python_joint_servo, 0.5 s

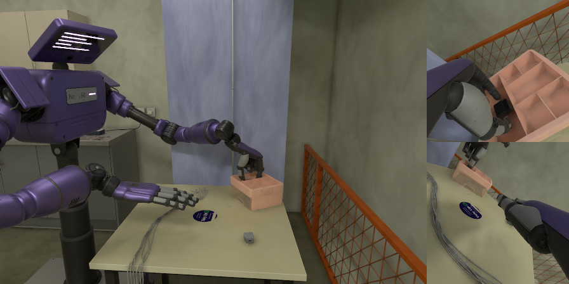R joints 32 59 -72 139 -10 -65 75, 560 -239 819, 32 8 -94, 91 24 33, 52, tips 97 182 130, 46 251 169, 7 269 178, -30 253 170, -70 215 149. L joints 57 13 -50 71 12 -88 66, 973 211 849, 0 -1 -100, -87 -49 0, 36, tips 26 -38 218, 27 -126 220, 11 -76 130, -17 -70 116, -37 -68 104. Torso joints 499. Camera 920 -1317 1430, -10 97 -23, 99 10 -2
right.servo_j([0.557, 1.034, -1.264, 2.430, -0.167, -1.137, 1.303])
right.gripper.move(0.052)
right.move_thumb(0.097, 0.182, 0.130)
right.move_index(0.046, 0.251, 0.169)
right.move_middle(0.007, 0.269, 0.178)
right.move_ring(-0.030, 0.253, 0.170)
right.move_little(-0.070, 0.215, 0.149)
left.servo_j([1.002, 0.221, -0.868, 1.234, 0.212, -1.538, 1.156])
left.gripper.move(0.036)
left.move_thumb(0.026, -0.038, 0.218)
left.move_index(0.027, -0.126, 0.220)
left.move_middle(0.011, -0.076, 0.130)
left.move_ring(-0.017, -0.070, 0.116)
left.move_little(-0.037, -0.068, 0.104)
torso.move(0.499)

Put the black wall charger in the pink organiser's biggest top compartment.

right.servo_j([0.555, 1.034, -1.265, 2.428, -0.170, -1.135, 1.304])
right.move_index(0.047, 0.251, 0.169)
left.servo_j([1.035, 0.226, -0.870, 1.256, 0.237, -1.579, 1.150])
left.gripper.move(0.037)
left.move_index(0.026, -0.125, 0.220)
left.move_ring(-0.017, -0.071, 0.115)
torso.move(0.500)
